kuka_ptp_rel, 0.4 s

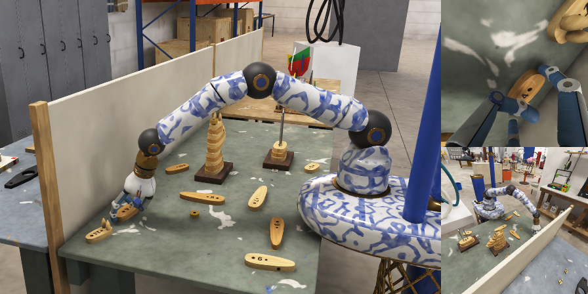R joints -17 61 6 66 -23 39 45, 693 190 11, 31 -6 -95, 94 -15 31, 76, tips 0 28 102, 50 25 150, -48 24 150. Torso joints 576. Base. Camera 155 1154 627, 26 -90 -35, -96 -28 3

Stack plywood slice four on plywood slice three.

PTP_REL {A1 2.02, A2 -13.27, A3 -1.59, A4 19.60, A5 -0.16, A6 -6.69, A7 1.39}
GRIP(61.1)
